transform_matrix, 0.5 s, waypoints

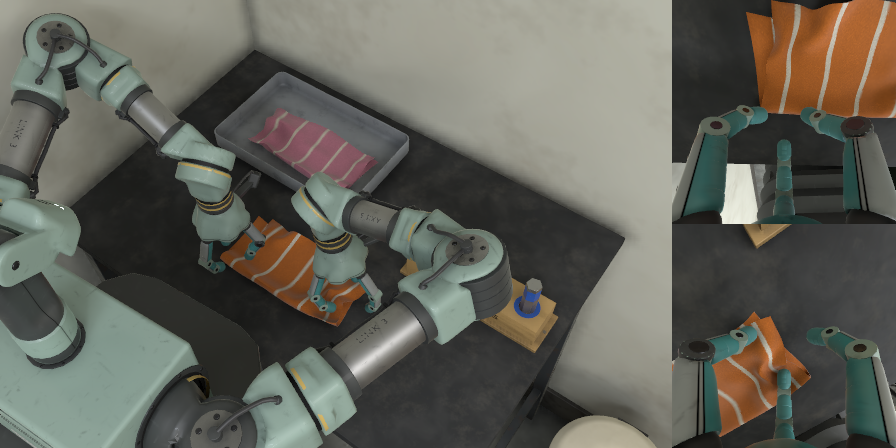R 427 -136 20, -2 -19 -98, -91 -40 9, 64, tips 0 -43 146, 33 19 146, -34 20 146. L 377 83 53, 0 0 -100, 45 -89 0, 44, tips 0 30 147, 26 -15 147, -26 -15 146. Base. Camera -114 -519 1153, 47 35 -81, 54 -84 -5
right matrix: 0.415 -0.910 -0.018 0.427 -0.895 -0.404 -0.187 -0.136 0.163 0.093 -0.982 0.020; gripper: 0.064; thumb: 0.000 -0.043 0.146; index: 0.033 0.019 0.146; middle: -0.034 0.020 0.146
left matrix: 0.894 0.447 0.001 0.377 0.447 -0.894 0.001 0.083 0.001 0.000 -1.000 0.053; gripper: 0.044; thumb: 0.000 0.030 0.147; index: 0.026 -0.015 0.147; middle: -0.026 -0.015 0.146
base: 0.000 0.000 0.000

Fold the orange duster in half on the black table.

right matrix: 0.418 -0.908 -0.016 0.426 -0.894 -0.408 -0.187 -0.136 0.164 0.092 -0.982 0.020; gripper: 0.096; thumb: 0.000 -0.061 0.146; index: 0.045 0.026 0.146; middle: -0.049 0.028 0.147
left matrix: 0.891 0.454 -0.003 0.377 0.454 -0.891 0.003 0.083 -0.001 -0.004 -1.000 0.053; gripper: 0.045; thumb: 0.000 0.031 0.147
